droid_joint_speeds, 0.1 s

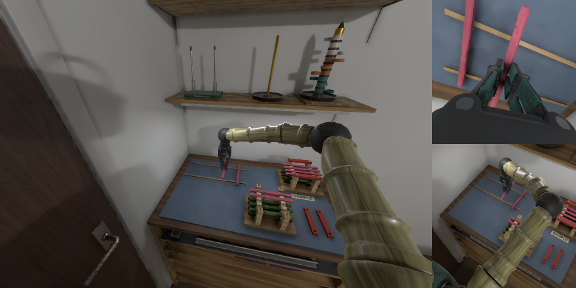R joints 103 29 62 80 -75 -71 60, 881 -146 81, 0 -1 -100, 24 97 -1, 13. Torso joints 671. Base. Camera 140 -9 694, 86 -9 -51, -11 -99 0

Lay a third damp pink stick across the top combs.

[0.25, 0.28, 0.07, 0.42, 0.03, -0.19, -0.58, 0.90, 0.001, 0.000, 0.000, 0.00]
